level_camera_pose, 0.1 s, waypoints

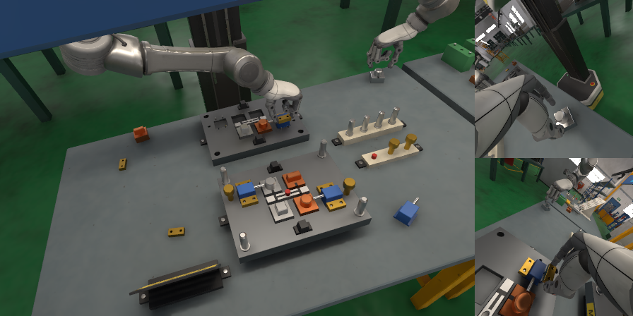R 80 564 663, 4 100 1, 97 -4 25, 22, tips 14 22 134, 17 71 135, 7 49 68, -12 46 60. L 439 578 913, 0 100 0, 99 0 -11, 29, tips 13 -19 134, 16 -81 135, 7 -47 80, -11 -43 71. Base. Camera 643, -8 74 67, 99 11 0
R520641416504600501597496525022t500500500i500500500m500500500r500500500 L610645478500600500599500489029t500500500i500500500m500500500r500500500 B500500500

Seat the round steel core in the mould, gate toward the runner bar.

R520643416504600501597496525007t503535489i505466485m500498502 L609648478499600500599501489024t501496500i500505500 B501500500
